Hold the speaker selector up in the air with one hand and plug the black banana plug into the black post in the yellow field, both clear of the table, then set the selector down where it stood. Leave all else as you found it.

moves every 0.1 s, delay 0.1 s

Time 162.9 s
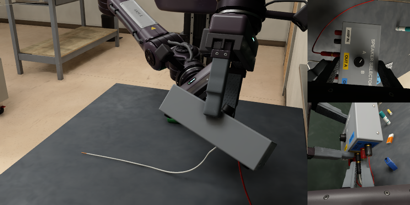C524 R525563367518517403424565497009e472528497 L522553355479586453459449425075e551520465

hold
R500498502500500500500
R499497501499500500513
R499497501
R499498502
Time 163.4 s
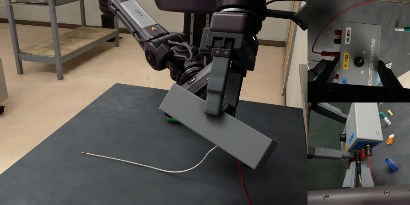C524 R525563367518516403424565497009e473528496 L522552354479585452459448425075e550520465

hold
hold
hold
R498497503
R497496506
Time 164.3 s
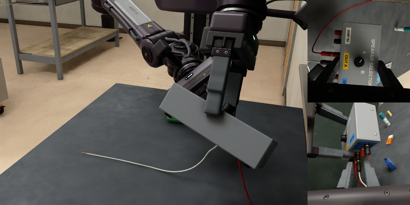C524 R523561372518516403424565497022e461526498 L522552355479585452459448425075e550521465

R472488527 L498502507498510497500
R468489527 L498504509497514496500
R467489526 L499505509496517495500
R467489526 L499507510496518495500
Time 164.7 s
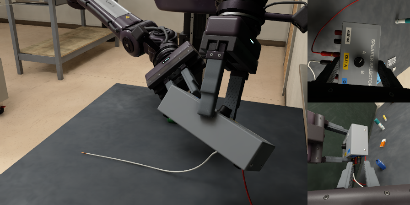C524 R510556383518516403424565497022e442523505 L521554357475585453444448436075e551527467

R468489525 L499507510496518494500
R474491521 L500507510496518494500
R481493516e483494512 L501506510497518495500
R489496509e491495506 L502507511497518495500
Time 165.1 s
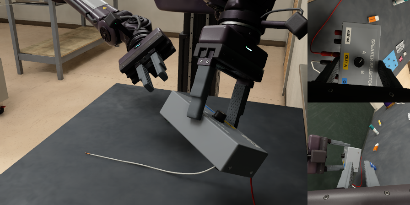C524 R498553393518516403424565497022e430520513 L520558360470585456424451458075e552533469

R495498504 L502507511496518495500
L502508511496518495500
L503507512496518495500
L504508513496518494500
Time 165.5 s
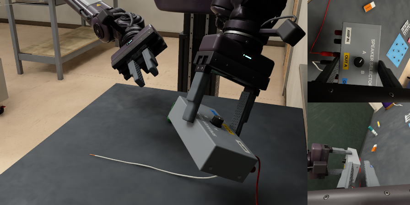C524 R496552394518516403424565497022e429520514 L521563364465585461412456483075e553539472

L504507513496517494500
L504507513496517495500
L505508514497518495500
L506509514497518495500
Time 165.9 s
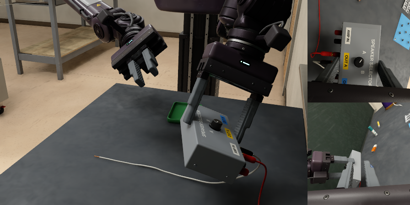C524 R496552394518516403424565497022e429520514 L523567369462586466408463511075e555544475

L506508514496518495500
L507508515496518495500
L507507515496518494500
L508508515497518494500
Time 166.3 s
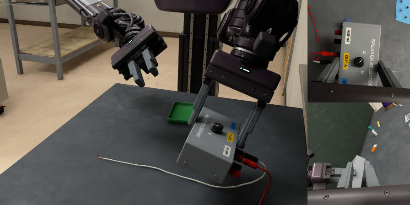C524 R496552394518516403424565497022e429520514 L525571375460588472412472538075e556549478

L509508515497518495500
L509509514496518495500
L509508515496518495500
L510508515496518495500
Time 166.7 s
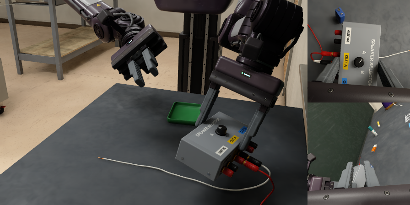C524 R496552394518516403424565497022e429520514 L529576381461590479424482563075e557552481

L511508515496518495500
L511509515497518494500
L511508514497517494500
L512508514496517495500
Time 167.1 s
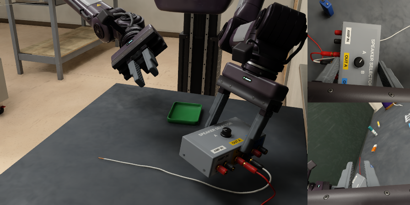C524 R496552394518516403424565497022e429520514 L534580387464592484443492582075e559555483

L512508514496517496500
L512510517497514496500
L512511519498510497500
L511513520499506498500
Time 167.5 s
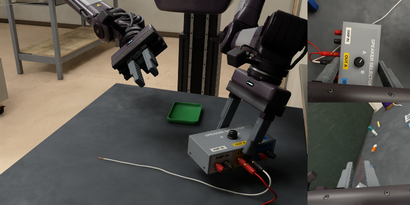C524 R496552394518516403424565497022e429520514 L539585393467593488463499593075e559559488

L510513519
L507511514
L503508508
L501505504
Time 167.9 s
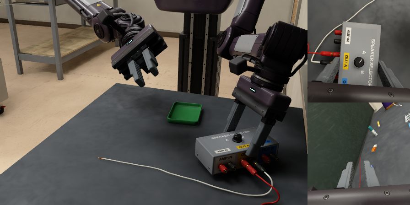C524 R496552394518516403424565497022e429520514 L543591400467594488467500594075e559563494

hold
L500499501
hold
hold
hold
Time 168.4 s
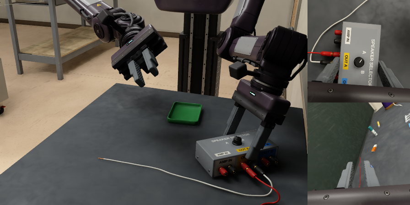C524 R496552394518516403424565497022e429520514 L543593400467594489467500594075e560563494

hold
R501499501 L500499499
hold
hold
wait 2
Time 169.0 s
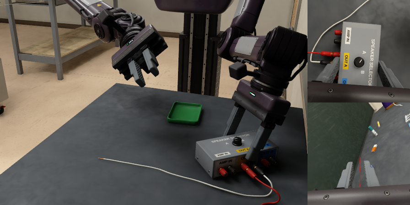C524 R496552394518516403424565497022e429520514 L543593400468594489466500594075e560563493

L500500501500500500525
hold
hold
hold
hold
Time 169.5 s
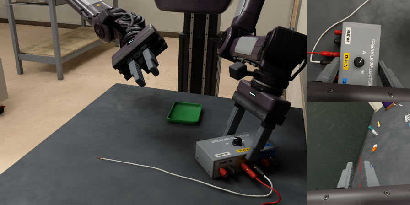C524 R496552394518516403424565497022e429520514 L543593400467594489467500594085e560563493

hold
hold
hold
L500497501
L500492501
